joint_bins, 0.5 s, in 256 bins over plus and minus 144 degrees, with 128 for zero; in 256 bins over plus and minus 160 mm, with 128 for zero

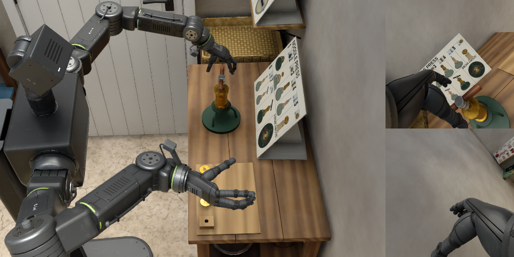R joints -8 125 21 135 -152 71 15, 527 -301 625, 96 27 -4, 27 -96 2, 81, tips 13 -10 103, 18 89 104, 3 90 105, -11 90 102, -24 88 86. L joints 83 73 -91 87 86 -45 5, 572 420 280, 0 -2 -100, -98 18 -1, 79, tips 13 8 104, 21 -83 106, 5 -85 106, -8 -34 54, -18 -33 48. Torso joints 850. Base. Camera 410 -873 1473, 2 65 -76, 100 -8 -4

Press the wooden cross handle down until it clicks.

128 128 128 128 128 128 128 255 128 128 128 128 128 128 128 128 128 128 128 128 128 128 128 126 137 129 139 125 134 148 255 128 127 129 128 129 128 128 129 128 128 128 128 129 128 129 128 128 128 128
